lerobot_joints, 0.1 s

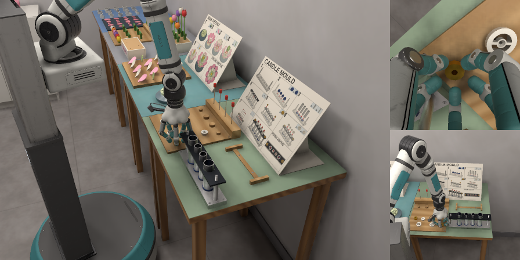R joints 45 44 124 0 13 -32, 343 -282 33, 0 0 -100, 97 -23 0, 36, tips 0 -27 146, 24 -8 146, 15 21 146, -15 21 146, -25 -8 147. Torso joints 785. Camera -177 -1219 799, 45 69 -56, 84 -54 0
{"j1.pos": 45.0, "j2.pos": 43.6, "j3.pos": 123.8, "j4.pos": 0.5, "j5.pos": 12.6, "j6.pos": -32.4, "grip.pos": 23, "thumb_x.pos": 0.0, "thumb_y.pos": -26.6, "thumb_z.pos": 146.3, "index_x.pos": 24.4, "index_y.pos": -8.0, "index_z.pos": 146.2, "middle_x.pos": 15.1, "middle_y.pos": 20.8, "middle_z.pos": 146.5, "ring_x.pos": -15.2, "ring_y.pos": 21.1, "ring_z.pos": 146.3, "little_x.pos": -24.8, "little_y.pos": -8.0, "little_z.pos": 146.6, "t1.pos": 784.9}

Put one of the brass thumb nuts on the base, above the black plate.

{"j1.pos": 45.1, "j2.pos": 45.2, "j3.pos": 123.0, "j4.pos": 0.5, "j5.pos": 11.7, "j6.pos": -32.5, "grip.pos": 19, "thumb_x.pos": 0.0, "thumb_y.pos": -22.6, "thumb_z.pos": 146.3, "index_x.pos": 20.4, "index_y.pos": -7.0, "index_z.pos": 146.2, "middle_x.pos": 12.1, "middle_y.pos": 16.8, "middle_z.pos": 146.4, "ring_x.pos": -12.2, "ring_y.pos": 17.0, "ring_z.pos": 146.3, "little_x.pos": -19.8, "little_y.pos": -6.0, "little_z.pos": 146.7, "t1.pos": 784.9}
